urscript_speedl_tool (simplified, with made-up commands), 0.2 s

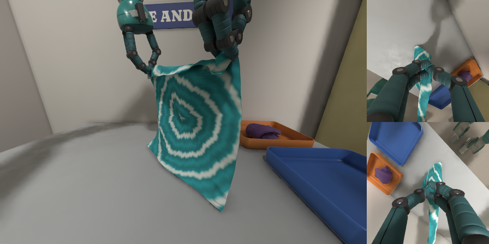R 62 -49 193, 15 98 14, -75 20 -62, 0, tips 0 -4 146, 12 7 147, -12 1 145. L -104 -47 391, 15 98 12, 75 -20 63, 0, tips 0 7 145, 12 -3 146, -12 -4 146. Base. Head 6 17. Camera 206, 0 29 96, 100 0 0

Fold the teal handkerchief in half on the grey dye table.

right: speedl(in_tool([0.001, -0.130, 0.151, -0.04, -0.02, 0.05]), a=5)
right: rq_move(255)
right: set_thumb([0.000, 0.000, 0.000])
right: set_index([0.000, 0.000, 0.000])
right: set_middle([0.000, 0.000, 0.000])
left: speedl(in_tool([0.001, 0.126, 0.154, 0.05, 0.02, 0.00]), a=5)
left: rq_move(255)
left: set_thumb([0.000, 0.000, 0.000])
left: set_index([0.000, 0.000, 0.000])
left: set_middle([0.000, 0.000, 0.000])
set_base([0.000, 0.000, 0.00])
set_head([0.00, 0.00])
